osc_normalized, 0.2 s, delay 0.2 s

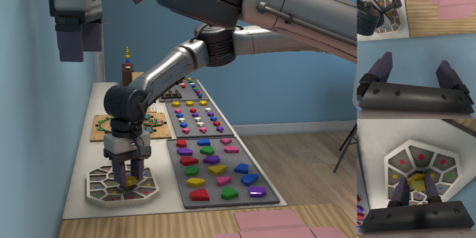R 584 -49 893, 0 0 -100, 71 70 1, 34. L 614 120 1211, 0 0 -100, 0 100 0, 94. Base. Camera 333 907 1345, 13 -94 -31, -99 -14 0

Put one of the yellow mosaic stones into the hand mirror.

[-0.004, -0.012, -0.044, -0.016, 0.012, -0.001, 0.45, 0.000, 0.000, 0.000, 0.000, 0.000, 0.000, -1.00, 0.000, 0.000, 0.000]
